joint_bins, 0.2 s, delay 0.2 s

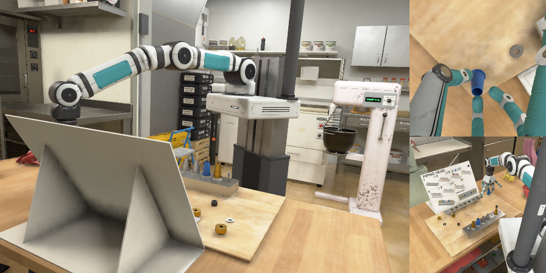R joints -13 78 37 0 65 -21, 778 170 49, 0 0 -100, 83 56 0, 36, tips 0 -26 147, 113 -36 129, 15 21 147, -15 21 146, -113 -37 129. Torso joints 821. Base. Camera 830 1071 361, -48 -85 -19, -87 48 6

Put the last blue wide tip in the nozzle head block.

128 129 128 128 128 128 34 128 131 128 128 128 128 127 126 128 129 126 128 128 128 128 128 128 128 128
